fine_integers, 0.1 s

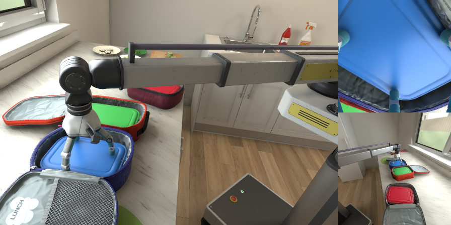R 366 900 75, 1 -2 -100, 52 85 -1, 133, tips 0 -75 146, 65 37 146, -65 36 146. Camera -129 1070 554, 60 -59 -54, -64 -76 12
36627,90008,7460,8523,30076,-197,13348,0,-7452,14631,6534,3736,14636,-6487,3649,14634

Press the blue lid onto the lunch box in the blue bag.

36750,90109,8943,8562,30135,-125,13202,0,-7375,14657,6334,3636,14736,-6403,3658,14663
